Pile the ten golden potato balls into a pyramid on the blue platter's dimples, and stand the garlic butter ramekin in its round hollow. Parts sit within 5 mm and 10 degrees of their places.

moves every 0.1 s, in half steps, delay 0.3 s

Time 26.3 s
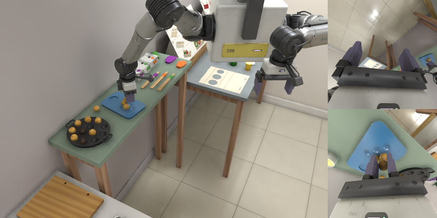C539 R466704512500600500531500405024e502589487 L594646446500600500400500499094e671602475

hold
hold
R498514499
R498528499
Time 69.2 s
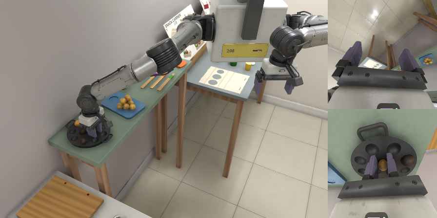C539 R432710464500600500453500412024e504625472 L594646446500600500400500499094e671602475

R543474553500506500500
R553474565500508500500
R557476572502506499500e536448505
R558480576502506499500
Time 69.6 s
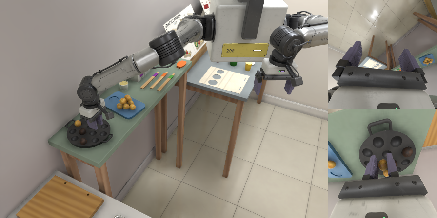C539 R436702469499600499452499412024e509616472 L594646446500600500400500499094e671602475

R560486575501506498500
R562492575499508498500
R560496575500508500500
R559500573502506499500e513468511
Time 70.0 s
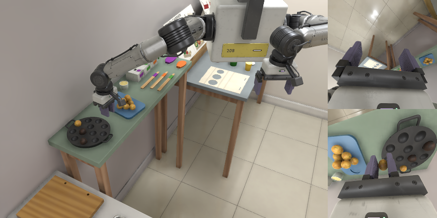C539 R448698484499600500447499415024e517606473 L594646446500600500400500499094e671602475

R551504567502506499500e505476511
R544508556e500484508
R532510541500504500500
R519508524
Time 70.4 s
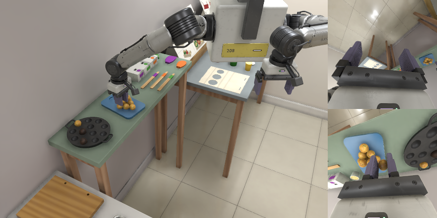C539 R460697500500600500443499418024e520599475 L594646446500600500400500499094e671602475

R509504510
R503502503
hold
hold
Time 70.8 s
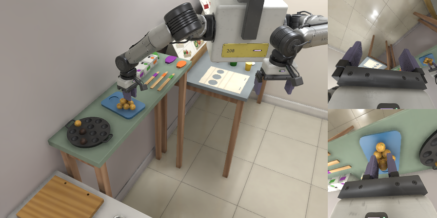C539 R466699507499600499441499419024e519598476 L594646446500600500400500499094e671602475

R500514500501500498500
R500530500
R500536500
R500532500
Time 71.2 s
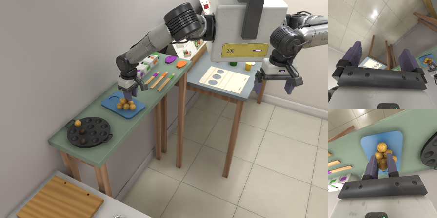C539 R466700507500600500441500419024e519599476 L594646446500600500400500499094e671602475

R500520500
R500512500500500500513
hold
hold
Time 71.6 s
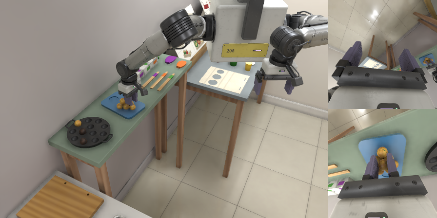C539 R466706507500600500441500419024e516604474 L594646446500600500400500499094e671602475

hold
hold
hold
hold
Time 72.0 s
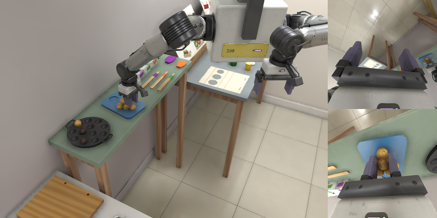C539 R466707507501600500441501419037e515604474 L594646446500600500400500499094e671602475

hold
R500492500
R500480500
R500468500
R497464497
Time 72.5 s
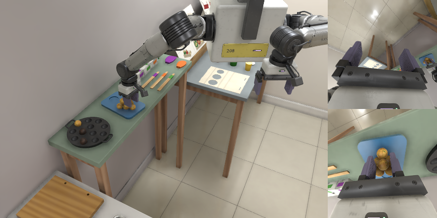C539 R466706507501600500441501419037e516604474 L594646446500600500400500499094e671602475

R478470487
R454480475
R429488461e470510504
R417494452
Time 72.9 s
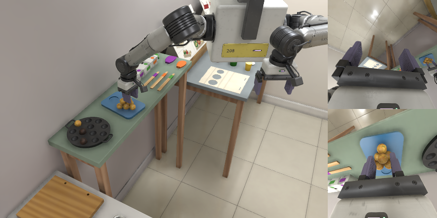C539 R465700506500600500441500419037e518600475 L594646446500600500400500499094e671602475

R410500450
R409504448
R407510448
R407514448e442544507
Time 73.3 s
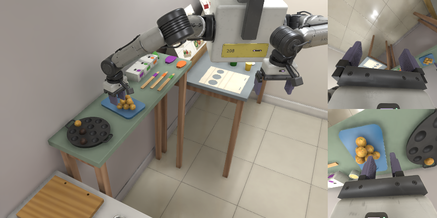C539 R448698497501600500441501419037e511604475 L594646446500600500400500499094e671602475

R410520450499500502500
R412524451
R422528457
R434526464
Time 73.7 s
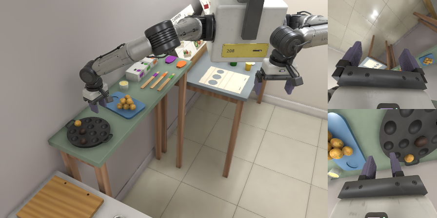C539 R429701486500600501441501419037e499614476 L594646446500600500400500499094e671602475

R453522473
R473516483
R487510491
hold
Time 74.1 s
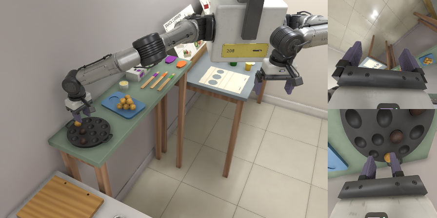C539 R415706478500600501441501419037e489626479 L594646446500600500400500499094e671602475

hold
hold
R502512499e495498503
R502524499e492510502
R500528500e492514502
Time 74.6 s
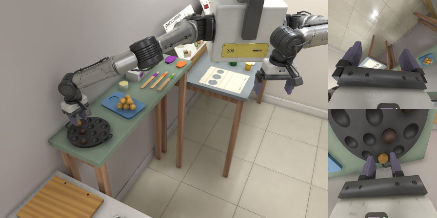C539 R413707477500600500441500419037e488627480 L594646446500600500400500499094e671602475

R500526500500500500497e496516501
R500518500500500500496
R500510500
R500504500
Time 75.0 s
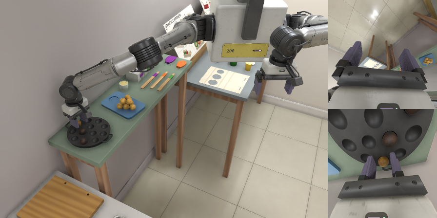C539 R414712477500600500441500419037e487630480 L594646446500600500400500499094e671602475

hold
R500500500500500500497
R500500500
R500500500500500500497
